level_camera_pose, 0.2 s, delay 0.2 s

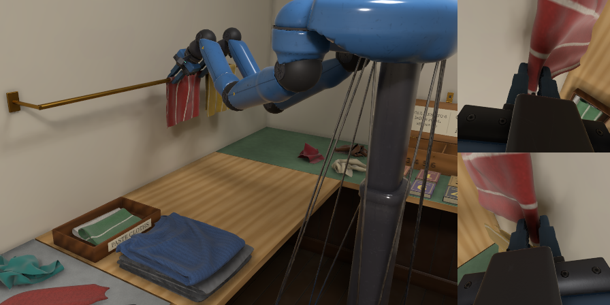R -118 294 1868, -60 71 38, -60 -71 38, 19. L -213 294 1717, -59 71 38, 60 71 -38, 19. Base. Camera 769, 1 33 94, 100 -2 0
R470574717440571538440429538019 L447574679441571538560571462019 B500500500

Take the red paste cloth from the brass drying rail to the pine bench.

R472573716440571538440429538016 L448572678440571538560571462016
